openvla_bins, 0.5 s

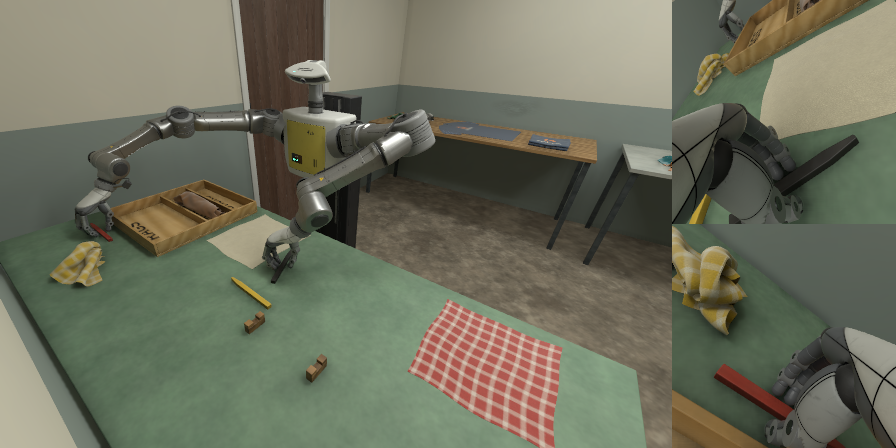R -834 22 1069, -3 87 49, -60 38 -70, 25, tips 15 29 134, 25 71 135, 6 70 135, -11 71 131. L -162 120 938, -3 87 49, 98 13 -17, 25, tips 15 -30 134, 25 -72 135, 7 -71 135, -11 -71 131. Base. Camera 1410, 3 -87 -50

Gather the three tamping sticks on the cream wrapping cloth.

128 128 128 128 128 128 0 129 134 128 128 123 128 128 121 128 128 121 128 128 128 128 128 128 128 23 129 125 128 128 134 128 128 134 128 128 134 128 128 128 128
